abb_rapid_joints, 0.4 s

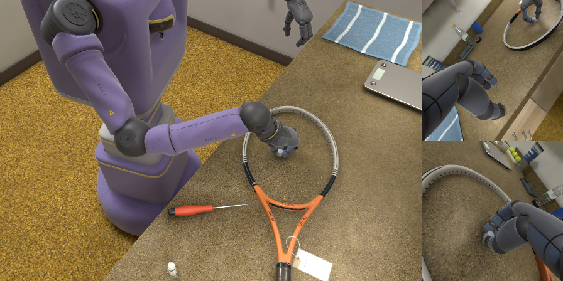R joints 53 33 -38 80 54 -69 -5, 616 -248 18, 0 0 -100, 86 51 0, 7, tips 17 26 106, 26 49 107, 7 49 107. L joints 93 38 -87 95 -106 57 -155, 572 129 120, 0 0 -100, -81 59 0, 44, tips 17 -10 106, 26 -70 107, 7 -70 107. Torso joints 367. Camera 606 -848 777, -19 59 -78, 95 30 0
T_ROB_R: MoveAbsJ [53.5,33.4,-37.9,80.1,54.1,-68.7,-5.4], vmax, fine, tool0;
T_ROB_R: g_MoveTo 6.8;
T_ROB_R: Set_thumb [17.5,26.5,105.6];
T_ROB_R: Set_index [26.3,48.9,106.7];
T_ROB_R: Set_middle [7.2,48.9,106.8];
T_ROB_L: MoveAbsJ [92.9,38.2,-87.2,94.7,-105.8,57.2,-155.5], vmax, fine, tool0;
T_ROB_L: g_MoveTo 43.8;
T_ROB_L: Set_thumb [16.8,-10.4,105.5];
T_ROB_L: Set_index [26.3,-69.8,106.6];
T_ROB_L: Set_middle [7.2,-69.8,106.6];
Set_torso [366.6];

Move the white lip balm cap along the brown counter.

T_ROB_R: MoveAbsJ [55.9,32.2,-38.3,82.2,53.5,-72.1,-2.7], vmax, fine, tool0;
T_ROB_R: g_MoveTo 0.0;
T_ROB_R: Set_thumb [17.5,33.8,103.7];
T_ROB_R: Set_index [26.3,43.1,104.0];
T_ROB_R: Set_middle [7.2,46.1,105.0];
T_ROB_L: g_MoveTo 44.4;
T_ROB_L: Set_thumb [17.0,-10.0,105.6];
T_ROB_L: Set_index [26.3,-70.0,106.7];
T_ROB_L: Set_middle [7.2,-70.0,106.7];
